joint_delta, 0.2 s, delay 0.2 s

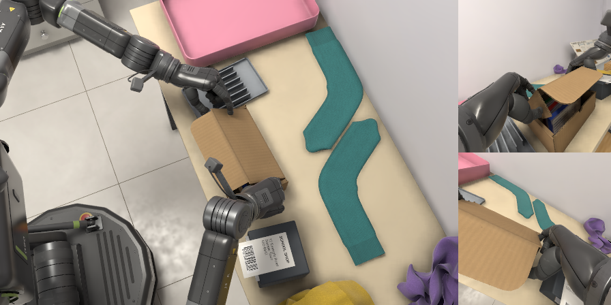R joints 84 26 -67 93 55 -73 56, 596 -23 86, -5 24 -97, 98 19 0, 40, tips 14 9 124, 15 85 125, 6 44 74, -10 40 66, -22 40 59. L joints 75 69 -74 115 47 -14 64, 555 173 121, 33 -63 -70, -84 14 -52, 18, tips 14 -25 124, 15 -73 125, 7 -44 72, -10 -41 63, -21 -39 57. Torso joints 175. Base. Camera 456 -319 1206, 8 34 -94, 97 -24 0

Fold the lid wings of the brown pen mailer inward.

R486500489499489506506500t502500500i499501500m500500499r500500500l500500500 L622484404462755431397520t501516501i500490501m500500502r500500502l500500502 T499 B500500500
